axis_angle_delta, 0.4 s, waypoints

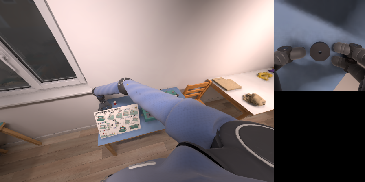R 870 114 746, 0 0 -100, -25 97 0, 52, tips 0 -38 161, 15 37 163, -15 36 163. Base. Head -20 45. Camera 135 -30 1744, 66 -24 -71, -34 -94 0

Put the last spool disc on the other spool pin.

position: -0.1 -0.1 -0.1; rotation: -0.90 -0.43 0.03 0.1; gripper: 4.0; thumb: 0.0 0.6 -0.3; index: 0.0 -0.7 -0.3; middle: 0.0 -0.7 -0.3
base: 0.0 0.0 0.0
